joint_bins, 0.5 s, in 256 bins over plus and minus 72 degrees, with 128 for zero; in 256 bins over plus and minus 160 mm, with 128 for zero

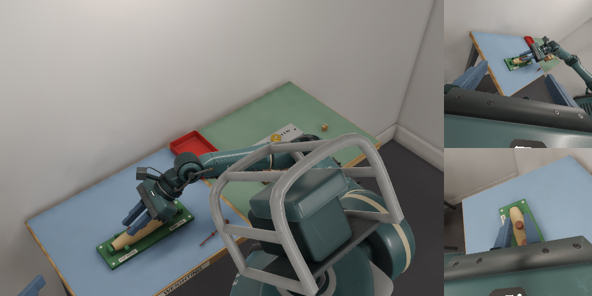R joints 75 26 -81 92 -88 43 -20, 504 80 67, 16 77 -62, 98 -20 0, 23. L joints 10 55 40 109 -67 93 -6, 389 376 247, 54 -76 -38, -63 -65 41, 110. Torso joints 262. Base. Camera -238 386 1087, 56 -45 -70, -63 -78 0

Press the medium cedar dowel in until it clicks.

129 128 129 129 129 129 129 0 128 128 128 128 128 128 128 255 128 128 128 128
